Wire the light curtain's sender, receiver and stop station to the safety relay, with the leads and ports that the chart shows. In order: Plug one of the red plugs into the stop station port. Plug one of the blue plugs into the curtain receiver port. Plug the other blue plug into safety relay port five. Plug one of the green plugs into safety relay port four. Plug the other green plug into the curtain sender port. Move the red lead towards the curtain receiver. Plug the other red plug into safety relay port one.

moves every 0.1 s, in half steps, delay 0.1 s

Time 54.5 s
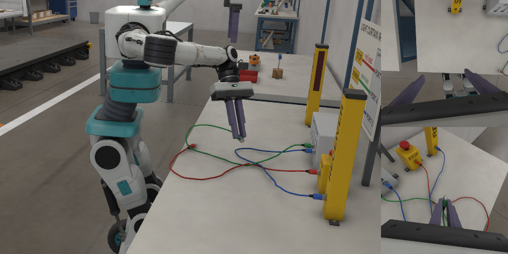C520 R545615562520583448407500464014e481547540 L546561702500600500500500400128e506507764

R562496604504472502500
R562498604502470502500
R560498604502470500500e570484558
R560500604502470498500e566484564
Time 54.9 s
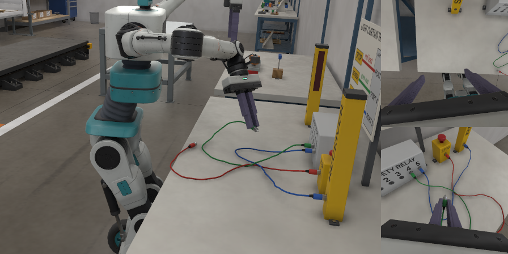C520 R559615585529584455417499444014e499544550 L546561702500600500500500400128e506507764

R560500604500472498500
R558500604500472498500
R558500604500470496500
R558502606498470496500
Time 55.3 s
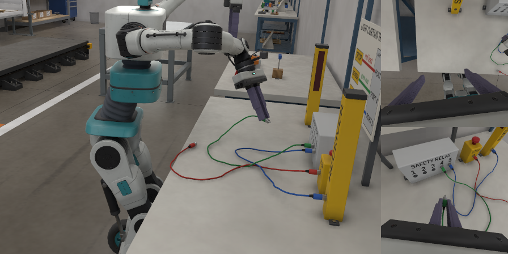C520 R572614608539584462431499428014e514541565 L547561702500600500500500400128e506507764

R558504606498470496500e543500577
R558504606500470494500e537502577
R558504604500472494500e531506573
R558508604498472494500
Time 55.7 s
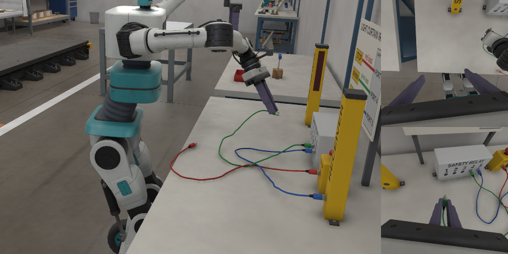C520 R585616631548582470448499415014e524542582 L546561702500600500500500400128e506507764

R560508606498472492500
R560510606500474492500
R560514602500474492500
R561518600500474492500
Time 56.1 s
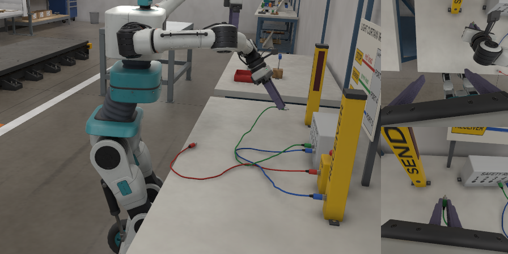C520 R598618655557580479466499406014e529546600 L546561702500600500500500400128e506507764

R563522590500478492500
R561526574500482492500
R554528544500488494500
R545524518
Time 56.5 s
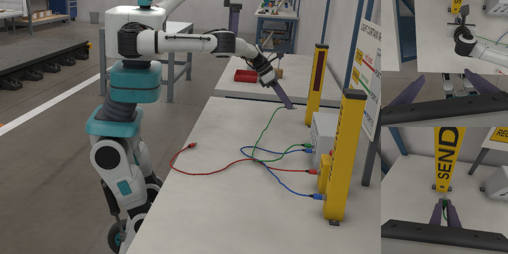C520 R611623673562577487480499402014e530553618 L546561702500600500500500400128e506507764

R534518503
R522510497
R510504498
R504502498
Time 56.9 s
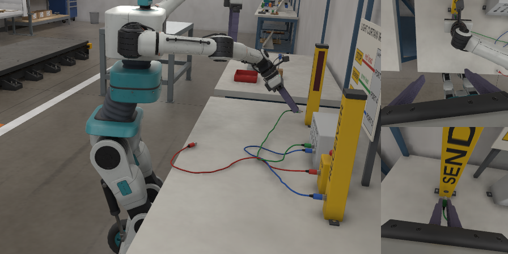C520 R617627674563576488481500402014e529558625 L546561702500600500500500400128e506507764

hold
hold
hold
R506498496
R514498494
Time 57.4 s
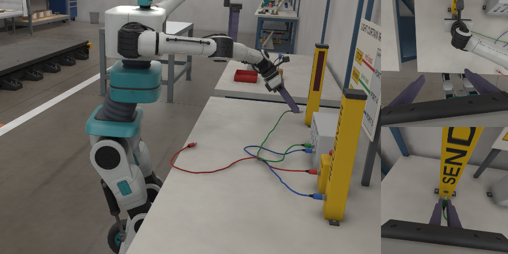C520 R617627674563576488482500402014e529558625 L546561702500600500500500400128e506507764

R514498496
R512500500
R514500500
R516498495
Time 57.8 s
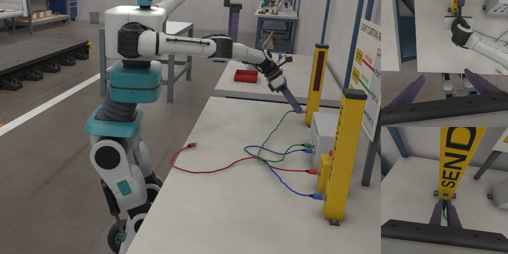C520 R620627673563576488481500402014e529559626 L546561702500600500500500400128e506507764

R520498495
R522498495
R524498493
R528498493
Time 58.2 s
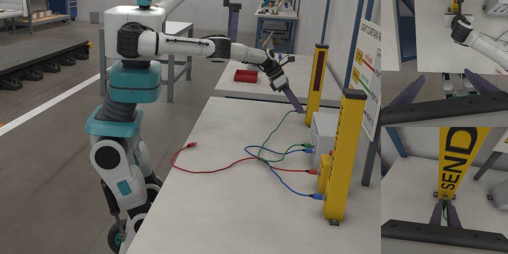C520 R622627673562578488481499402014e528560629 L546561702500600500500500400128e506507764

hold
hold
hold
R512498496
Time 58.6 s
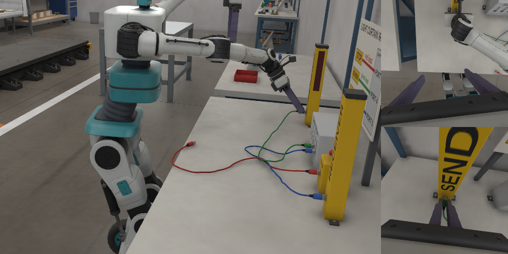C520 R622627673562578488481499402014e528560630 L546561702500600500500500400128e506507764

R506498498
R502498498
R500496500
hold
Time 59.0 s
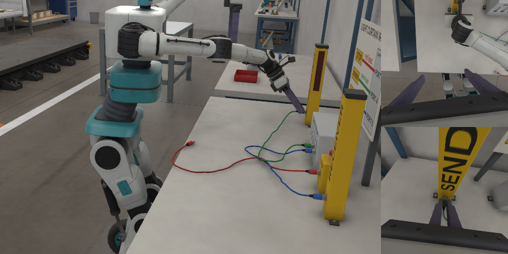C520 R622627673563577488482500402014e528560629 L547561702500600500500500400128e506507764

R500496500
hold
hold
R500496500500500498518
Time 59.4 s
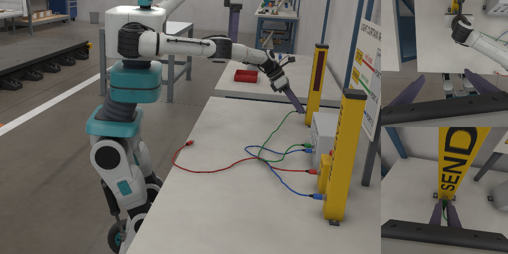C520 R622627673563577488482500402014e528559628 L547561702500600500500500400128e506507764

hold
hold
hold
R498502500500500500500
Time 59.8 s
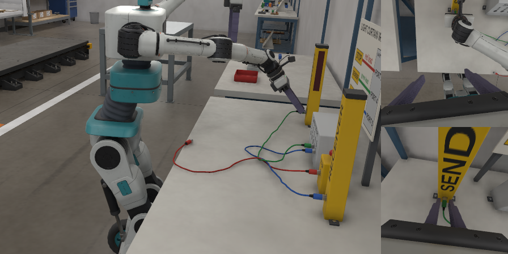C520 R622626673563576488482500402032e528559628 L546561702500600500500500400128e506507764

hold
R492496500
R480482499
R464470491
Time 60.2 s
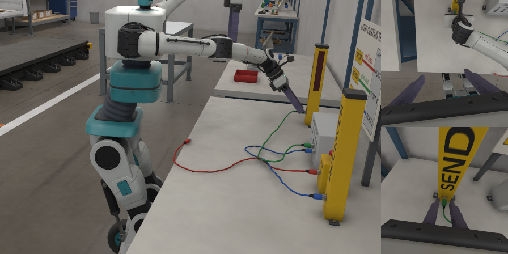C520 R621625673563576488482500402032e529559627 L547561702500600500500500400128e506507764

R445464482500498500500e510452434 Le500500500
R429464470500492500500
R418470457500488502500
R412476447500484502500
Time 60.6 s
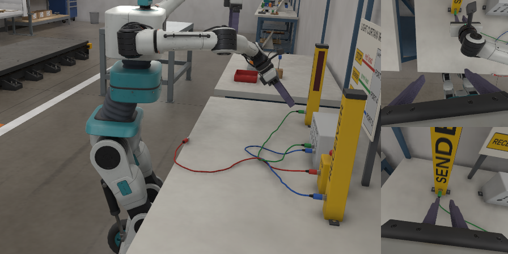C520 R608618668565576491486500401032e530549613 L546561702500600500500500400128e506507764

R406482439498480502500
R402486433498478502500
R404490429500476504500e456476381
R405494425500474504500e444480384
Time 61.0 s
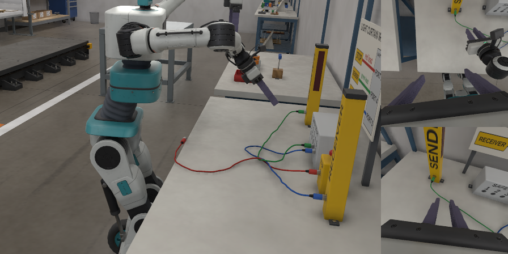C520 R587614655565576501502500400032e526542587 L546561702500600500500500400128e506507764

R407498421498472502500e430490380
R413500415498472502500e412502377
R419502411498470502500e388510374
R425506407498468502500e364520381
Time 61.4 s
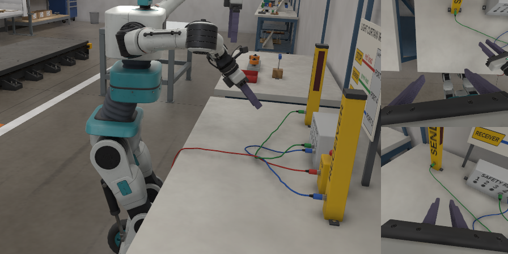C520 R567613637563576515523500403032e510540561 L546561702500600500500500400128e506507764

R429508402500468502500e338532394
R431508400500468502500
R431510406500470502500
R427512412500472502500
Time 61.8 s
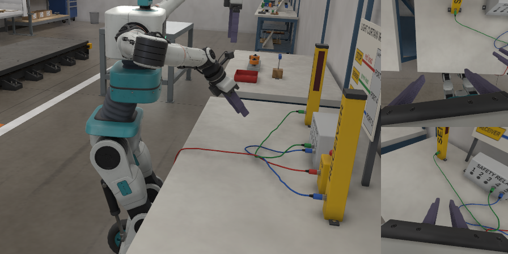C520 R551614616558576529546500411032e475548537 L546561702500600500500500400128e506507764

R419512417498472500500e322568498
R409514421498472500500e331554522
R400518429500472502500e347546541
R394518440500472502500e362540555
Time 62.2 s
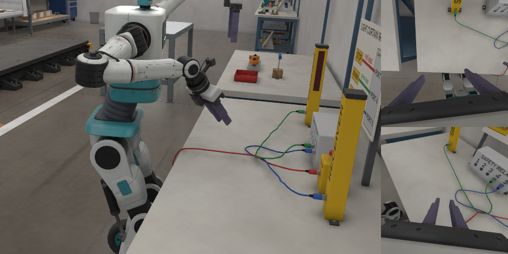C520 R532617599550576541563500422032e436562536 L546561702500600500500500400128e506507764

R388522456498474502500e376526562
R387526472498476502500e392516568
R401528485500478502500e418508561
R424530495500480502500e445486540
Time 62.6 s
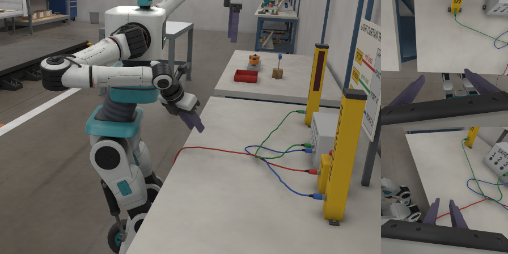C520 R509621591542576549576499435032e407569550 L546561702500600500500500400128e506507764

R452532500500486502500e476470515
R478528501e498464496
R494516500500498502500
hold
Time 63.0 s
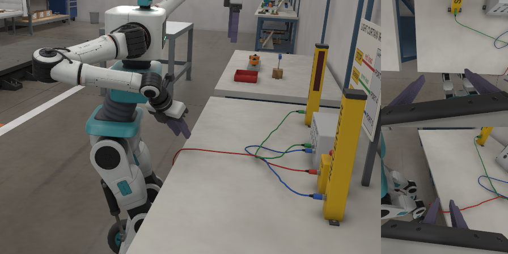C520 R500627591538576553581500442032e400565556 L546561702500600500500500400128e506507764

hold
hold
hold
hold
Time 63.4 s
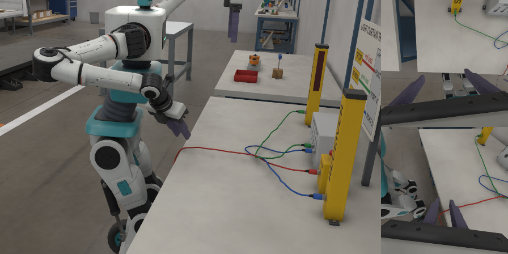C520 R500627591537576553581500442032e400564555 L546561702500600500500500400128e506507764

hold
hold
hold
hold
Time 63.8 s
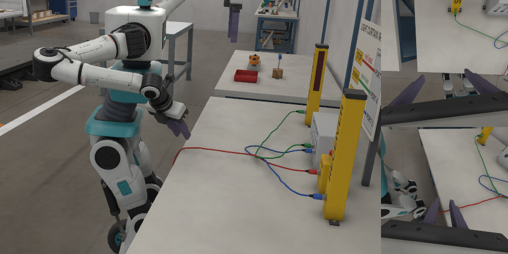C520 R500627591537576553581500442032e400564555 L546561702500600500500500400128e506507764

hold
hold
hold
hold
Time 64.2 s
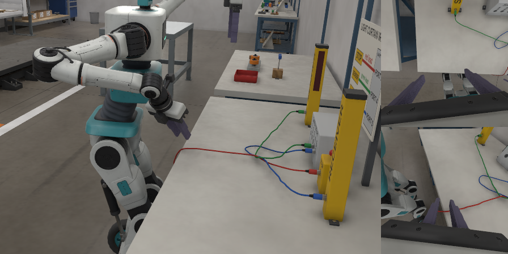C520 R500627591537576553581500442032e400564555 L546561702500600500500500400128e506507764

hold
hold
hold
hold
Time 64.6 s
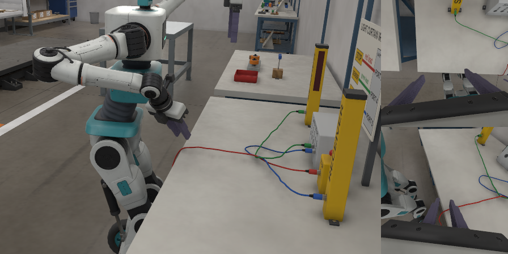C520 R500627591537576553581500442032e400564555 L546561702500600500500500400128e506507764

hold
hold
hold
hold
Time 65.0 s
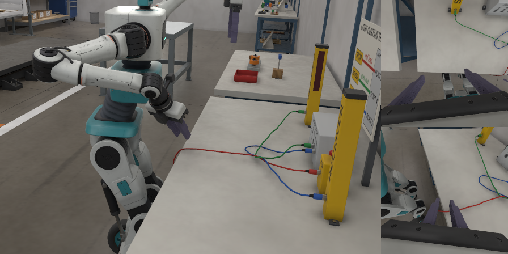C520 R500627591537576553581500442032e400564555 L546561702500600500500500400128e506507764

hold
hold
hold
hold
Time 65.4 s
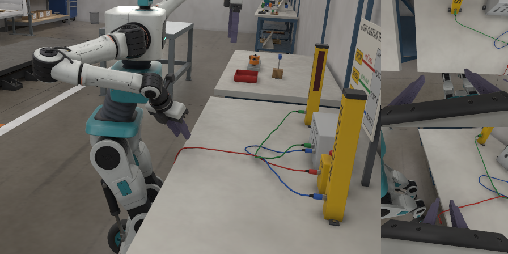C520 R500627591537576553581500442032e400564555 L546561702500600500500500400128e506507764

hold
hold
hold
hold
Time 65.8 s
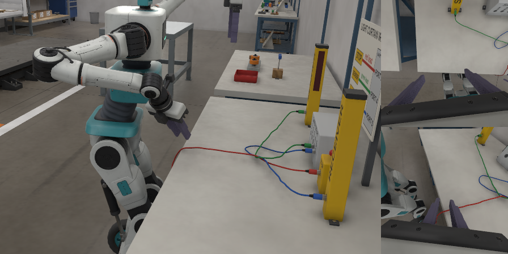C520 R500627591537576553581500442032e400564555 L546561702500600500500500400128e506507764

hold
hold
hold
hold
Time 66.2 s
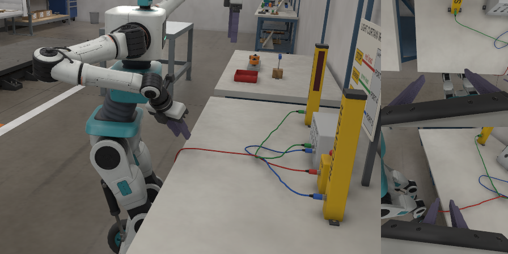C520 R500627591537576553581500442032e400564555 L546561702500600500500500400128e506507764

hold
hold
hold
hold
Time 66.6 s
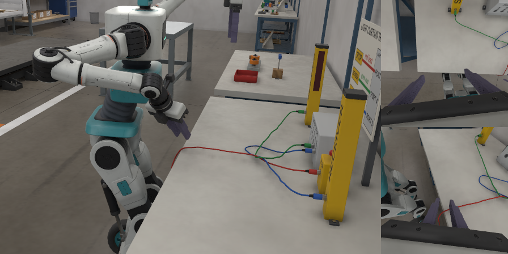C520 R500627591537576553581500442032e400564555 L546561702500600500500500400128e506507764

hold
hold
hold
hold
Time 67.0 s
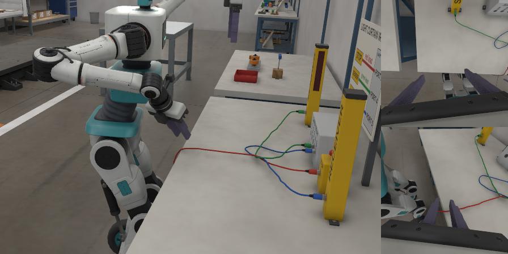C520 R500627591537576553581500442032e400564555 L546561702500600500500500400128e506507764

hold
hold
hold
hold
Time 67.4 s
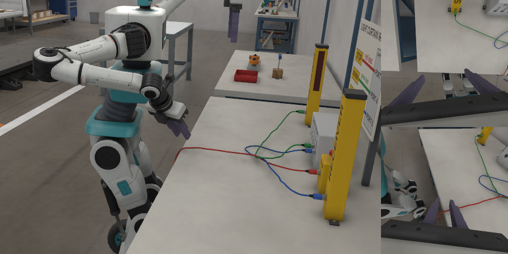C520 R500627591537576553581500442032e400564555 L546561702500600500500500400128e506507764

hold
hold
hold
hold
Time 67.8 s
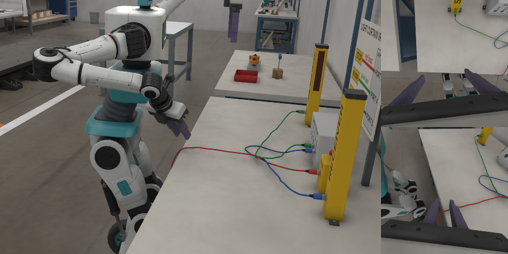C520 R500627591537576553581500442032e400564555 L546561702500600500500500400128e506507764

hold
hold
hold
hold
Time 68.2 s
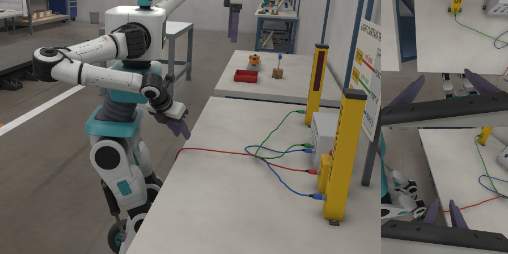C520 R500627591537576553581500442032e400564555 L546561702500600500500500400128e506507764

hold
hold
hold
hold
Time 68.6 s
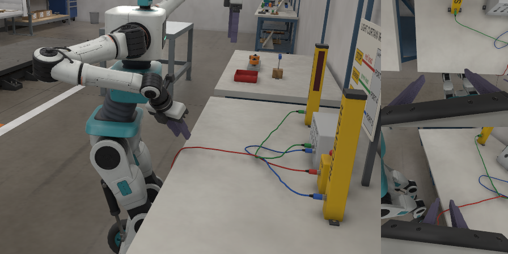C520 R500627591537576553581500442032e400564555 L546561702500600500500500400128e506507764

hold
hold
hold
hold
